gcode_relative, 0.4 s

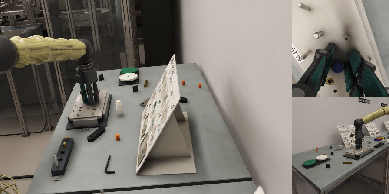R 637 -342 64, 1 0 -100, 34 -94 0, 29. Base. Camera 227 -1653 672, 42 80 -42, 86 -50 -8

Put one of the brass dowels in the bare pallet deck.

G91 G1 X-0.7 Y0.2 Z30.1
